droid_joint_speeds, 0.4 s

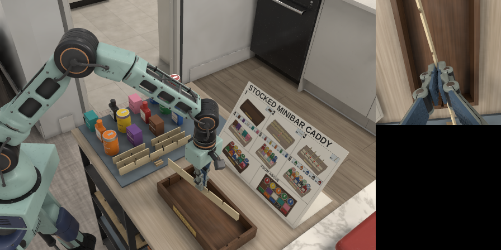R joints -16 38 -12 89 9 54 44, 573 70 995, 0 0 -100, -68 -73 0, 2. Torso joints 418. Base. Camera 541 -671 1909, -1 74 -67, 100 4 2

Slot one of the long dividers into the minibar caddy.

[0.07, 0.15, -0.07, -0.14, 0.08, -0.01, 0.19, 1.00, 0.000, 0.000, 0.000, 0.000]
